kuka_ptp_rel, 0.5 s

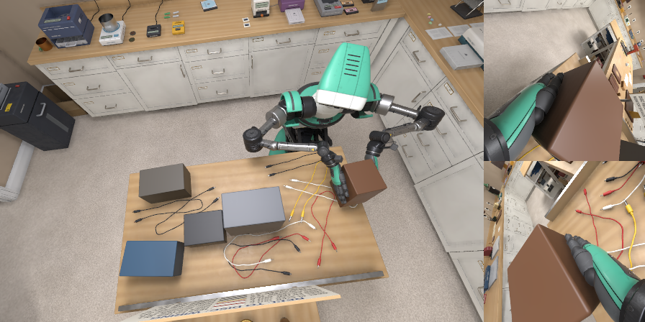R joints 122 52 -81 121 71 -56 152, 574 -2 159, 28 92 -27, 74 -39 -55, 29, tips 53 105 74, 26 144 97, 3 153 102, -19 145 98, -40 122 86. L joints 126 51 -85 126 63 -63 169, 567 8 154, 45 -86 -26, -65 -51 56, 30, tips 53 -105 74, 27 -144 93, 4 -156 98, -18 -148 94, -40 -125 82. Torso joints 100. Base. Camera 848 -499 1110, -43 0 -90, 10 99 -5

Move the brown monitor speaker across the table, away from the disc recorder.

R: PTP_REL {A1 0.01, A2 0.03, A3 0.12, A4 -0.20, A5 0.22, A6 0.00, A7 -0.29}
R: GRIP(26.8)
R: SET_thumb({thumb_x 2.7, thumb_y -0.7, thumb_z 0.5})
R: SET_index({index_x -0.1, index_y -1.2, index_z 1.0})
R: SET_middle({middle_x 1.0, middle_y -0.5, middle_z 0.2})
R: SET_ring({ring_x 0.8, ring_y -1.0, ring_z 0.3})
R: SET_little({little_x 0.4, little_y 0.0, little_z 0.9})
L: PTP_REL {A1 0.04, A2 -0.19, A3 0.13, A4 -0.28, A5 0.15, A6 -0.07, A7 -0.17}
L: GRIP(30.1)
L: SET_thumb({thumb_x 1.0, thumb_y 1.4, thumb_z 1.7})
L: SET_index({index_x -0.6, index_y 0.6, index_z 2.3})
L: SET_middle({middle_x -0.1, middle_y 1.3, middle_z 1.9})
L: SET_ring({ring_x -0.3, ring_y 2.9, ring_z 2.0})
L: SET_little({little_x 1.0, little_y 2.0, little_z 2.3})
